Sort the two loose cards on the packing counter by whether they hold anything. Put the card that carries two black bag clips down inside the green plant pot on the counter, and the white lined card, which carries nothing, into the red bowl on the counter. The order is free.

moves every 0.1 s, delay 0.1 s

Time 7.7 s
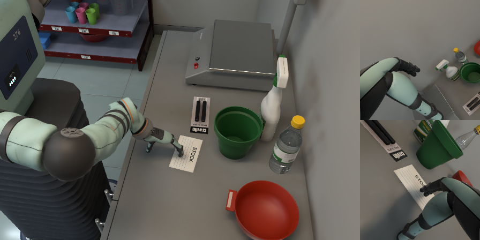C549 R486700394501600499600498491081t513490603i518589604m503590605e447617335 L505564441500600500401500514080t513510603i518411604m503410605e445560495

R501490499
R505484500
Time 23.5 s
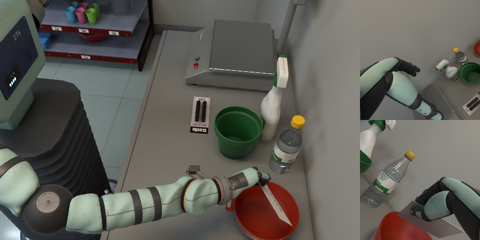C549 R547676353559576527575436516000t513533604i517543605m504546605e435640320 L505564440500600500401500514080t513510603i518411604m503410605e445560495

R499497501505506503500
R500501500506506504500
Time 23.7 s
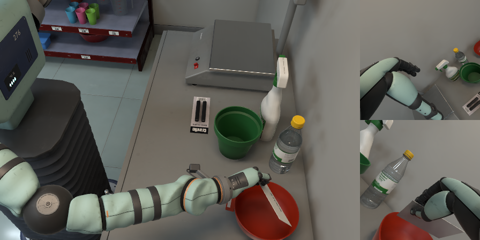C549 R547676354559576527577437512000t513533604i517543605m504546605e435641320 L505564441500600500401500514080t513510603i518411604m503410605e445560495

R501506500507506504500
R501513501
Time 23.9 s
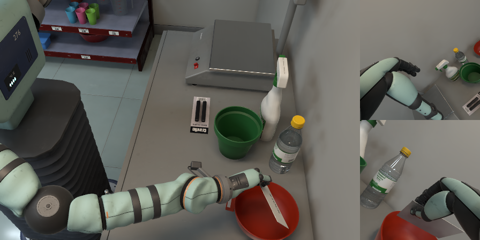C549 R548677353557577528579439505000t513533604i517543605m504546605e434643321 L505564441500600500401500514080t513510603i518411604m503410605e445560495

R500519501501502500500
R500516501
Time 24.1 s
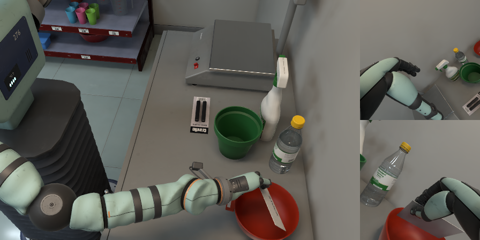C549 R548681354557577529580440502000t513533604i517543605m504546605e435645323 L505564441500600500401500514080t513510603i518411604m503410605e445560495

R499510501
R499504500
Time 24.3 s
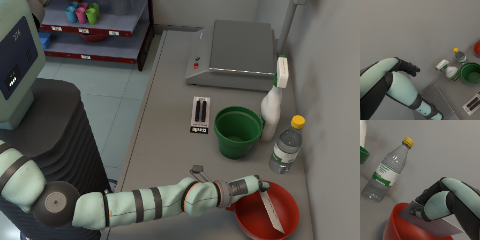C549 R549684354557577529580440501000t513533604i517543605m504546605e435647326 L505564441500600500401500514080t513510603i518411604m503410605e445560495

hold
hold
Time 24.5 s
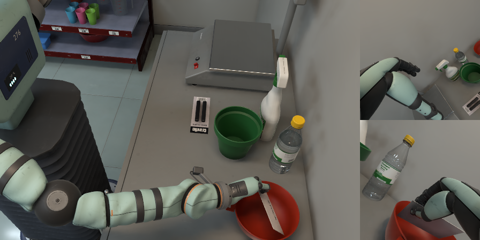C549 R549685353558577529580440501000t513533604i517543605m504546605e435647326 L505564441500600500401500514080t513510603i518411604m503410605e445560495

hold
hold
Rt502506498i500494497m500498499
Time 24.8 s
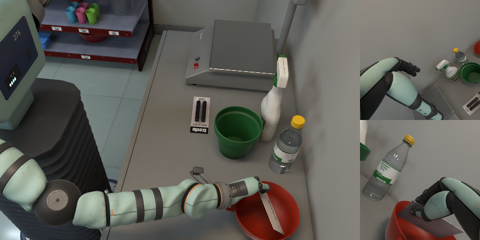C549 R549685353558577528580440501000t513533604i517543605m504546605e435647327 L505564441500600500401500514080t513510603i518411604m503410605e445560495

Rt501502499i500498499m500499499
Rt500499500i500501500m500501500
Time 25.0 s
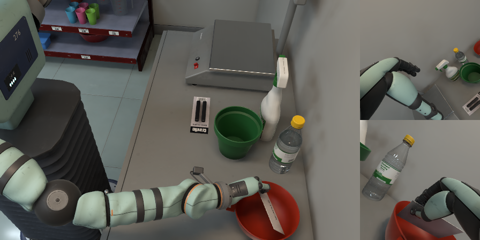C549 R549685354558577528580440501000t513533604i518543605m504546605e435647327 L505564441500600500401500514080t513510603i518411604m503410605e445560495

Rt500499500i500501500m500502500
Rt500498500i500502500m500502500
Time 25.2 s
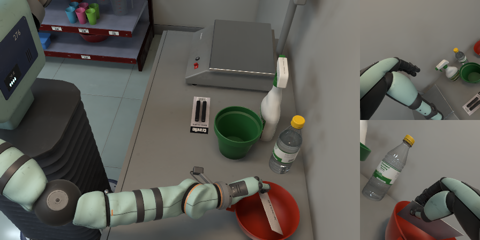C549 R549685354558577528580440501001t513532604i517545606m504546605e435647327 L505564441500600500401500514080t513510603i518411604m503410605e445560495

Rt500498500i500502500m500503500
Rt500494500i499507500m500506500
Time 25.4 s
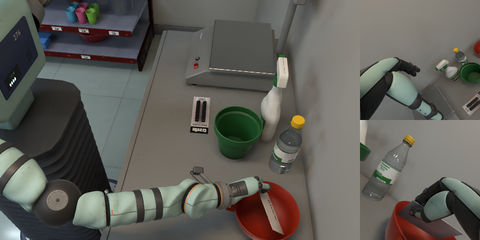C549 R549685354558577528580440501003t513531604i518545606m504548605e435647327 L505564441500600500401500514080t513510603i518411604m503410605e445560495

Rt500492500i500510500m500507501
Rt500494500
